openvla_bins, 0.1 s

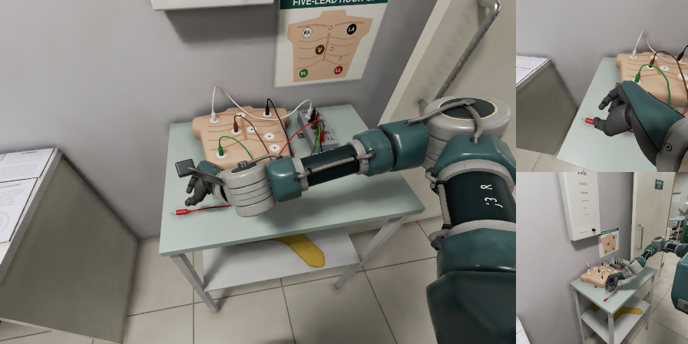R -156 53 553, -62 56 55, -12 -76 64, 8, tips 15 30 124, 15 63 125, 7 44 75, -10 41 66, -21 39 60. Base. Head -10 50. Camera 530, 0 -64 -77

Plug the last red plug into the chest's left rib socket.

122 134 131 128 127 127 23 128 128 128 128 128 128 128 128 128 128 128 128 128 128 128 128 128 128 128 128
